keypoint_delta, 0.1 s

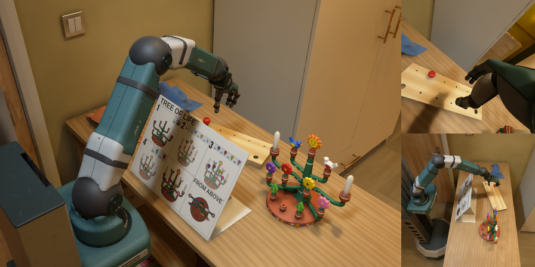R 91 817 1256, -14 99 7, 69 5 72, 51, tips 15 14 125, 21 79 125, 4 80 125. Base. Camera 1015, 1 60 80, 100 -1 0

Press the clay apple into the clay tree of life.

R466518547532508483514499508t500500500i500500500m500500500 B500500500
